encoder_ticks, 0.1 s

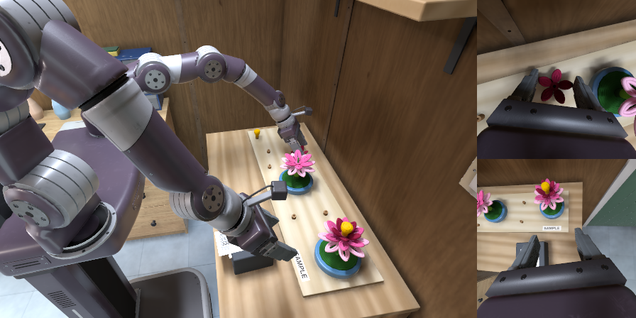R joints 23 -15 60 107 110 20 45, 436 -269 238, 62 8 -78, 13 -99 0, 69. L joints 7 79 -2 57 45 26 107, 695 201 64, 46 -25 -85, -48 -88 0, 69. Torso joints 790. Base. Camera 314 -562 699, 13 76 -63, 98 -21 -5
2306,1875,2732,3264,3301,2271,2557,69,2130,2952,2029,2697,2556,2339,3262,69,790,0,0,2048

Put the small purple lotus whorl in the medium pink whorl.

2307,1874,2733,3264,3301,2272,2557,69,2128,2901,2029,2738,2541,2345,3280,63,791,0,0,2048
